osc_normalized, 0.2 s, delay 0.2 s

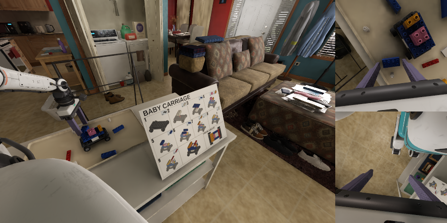R 242 -185 285, 0 0 -100, 0 100 0, 128. L 259 718 40, 0 0 -100, -66 -75 0, 79. Base. Head 35 38. Camera 141 49 529, 65 45 -62, 57 -82 0

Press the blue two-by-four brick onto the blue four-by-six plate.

[0.000, 0.000, 0.000, 0.000, 0.000, 0.000, -1.00, -0.005, 0.002, -0.005, 0.000, 0.000, 0.000, -0.24, 0.000, 0.000, 0.000, 0.000, 0.000]
